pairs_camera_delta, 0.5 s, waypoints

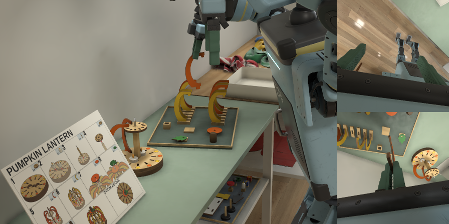R 99 -210 1882, -19 93 31, 24 35 -91, 4. L 95 -131 1102, 4 93 36, 0 -36 93, 110. Base. Camera 812, -5 -93 -36

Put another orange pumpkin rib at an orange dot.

R: position x=-120 y=+55 z=-147 rotation rx=-1.9 ry=-20.4 rz=-8.6 grip=-4 | L: position x=+0 y=+0 z=+0 rotation rx=+0.1 ry=+0.0 rz=+0.0 | base forward=+0 left=+0 turn_left=+0.0
